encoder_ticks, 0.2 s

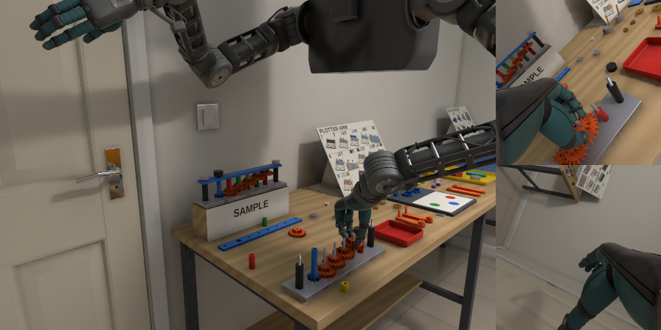R joints 63 11 -46 79 0 -80 -29, 744 -135 534, 53 -72 -44, 75 64 -15, 96, tips 15 -12 123, 21 106 124, 4 106 125, -13 107 122. L joints 9 53 -64 112 68 -49 -70, 211 129 66, 0 0 -100, 34 94 0, 21, tips 15 -29 124, 24 -65 125, 6 -63 125, -10 -43 56. Torso joints 634. Base. Camera 923 579 451, -62 -75 -23, -77 64 -2
2766,2169,1529,2950,2045,1142,1714,96,15,-12,123,21,106,124,4,106,125,-13,107,122,2146,2648,1322,3327,2826,1489,1252,21,15,-29,124,24,-65,125,6,-63,125,-10,-43,56,634,0,0,2048

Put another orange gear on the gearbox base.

2766,2169,1529,2950,2045,1142,1714,96,15,-12,123,21,106,124,4,106,125,-13,107,122,2145,2644,1321,3320,2826,1492,1248,5,17,-39,121,23,-56,123,6,-62,124,-10,-43,56,634,0,0,2048
